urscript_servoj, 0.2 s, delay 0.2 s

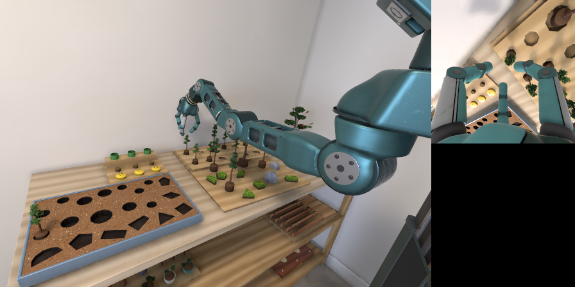R joints 25 79 36 13 -65 160, 731 -275 152, 18 -8 -98, -98 10 -19, 46, tips 0 -31 152, 27 16 152, -27 16 152. Torso joints 544. Base. Camera 131 459 477, 46 -80 -37, -84 -53 10
servoj([0.4323, 1.3802, 0.6206, 0.2312, -1.1370, 2.7943])
rq_move(175)
set_thumb([0.000, -0.031, 0.152])
set_index([0.027, 0.016, 0.152])
set_middle([-0.027, 0.016, 0.152])
set_torso([0.544])
set_base([0.000, 0.000, 0.0000])

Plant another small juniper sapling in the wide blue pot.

servoj([0.4586, 1.4031, 0.5332, 0.2334, -1.0478, 2.7846])
rq_move(176)
